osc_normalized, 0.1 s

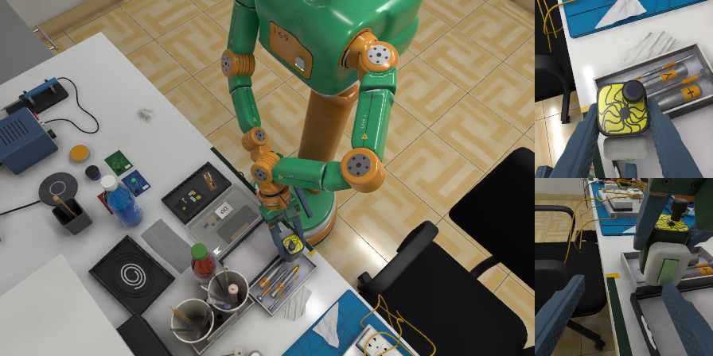R 308 233 57, 23 90 -36, 97 -24 1, 80. L 364 283 80, 10 55 -83, 98 -20 -1, 44. Camera 644 450 1030, -34 -32 -89, -74 67 4

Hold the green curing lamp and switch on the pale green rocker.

[0.005, 0.011, -0.003, 0.000, 0.000, 0.000, -1.00, 0.000, 0.000, 0.000, 0.000, 0.000, 0.000, 0.13]
